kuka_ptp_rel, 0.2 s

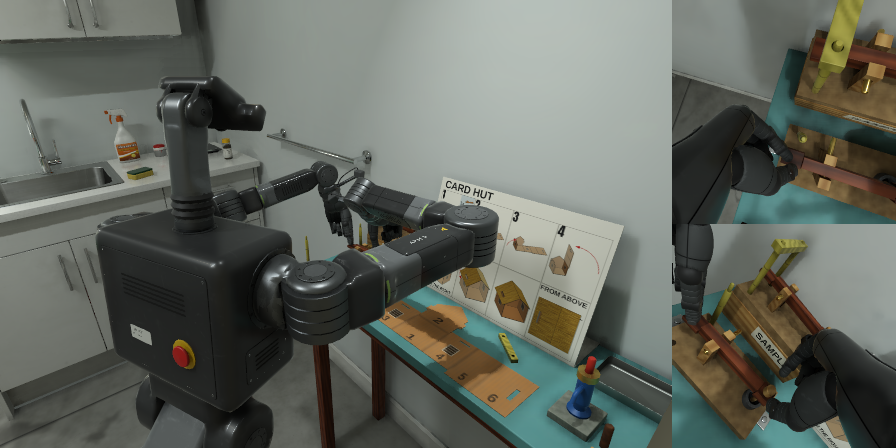R joints 99 30 -91 101 52 -83 80, 573 -93 98, 5 -3 -100, 99 -11 5, 17, tips 15 25 124, 15 69 125, 7 43 74, -10 40 65, -21 39 59. L joints 86 13 -65 55 73 -86 65, 626 39 68, -41 -45 -79, -79 -25 55, 0, tips 15 -38 124, 16 -56 125, 6 -44 75, -10 -40 66, -21 -39 59. Torso joints 209. Base. Camera -357 -504 623, 78 47 -41, 50 -87 -5

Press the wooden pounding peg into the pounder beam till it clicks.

R: PTP_REL {A1 -0.56, A2 3.22, A3 1.15, A4 0.27, A5 3.23, A6 7.94, A7 -12.64}
R: GRIP(16.9)
